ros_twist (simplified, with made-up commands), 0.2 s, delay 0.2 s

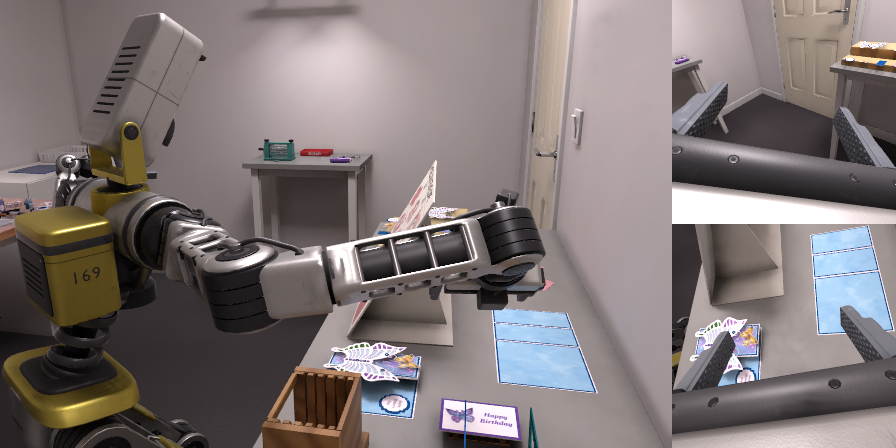R 281 -599 176, 59 52 -62, 66 -75 0, 110. L 349 536 220, 96 -26 -7, -27 -90 -34, 110. Base. Camera -363 -983 488, 67 69 -28, 72 -70 -2

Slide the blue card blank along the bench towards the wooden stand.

right_twist: {linear: {x: -0.002, y: 0.000, z: -0.001}, angular: {x: 0.00, y: 0.00, z: 0.00}}
right_gripper: {position: 0.110}
left_twist: {linear: {x: 0.000, y: 0.000, z: 0.000}, angular: {x: 0.00, y: 0.00, z: 0.00}}
left_gripper: {position: 0.110}
cmd_vel: {linear: {x: 0.269, y: -0.008}, angular: {z: -0.30}}
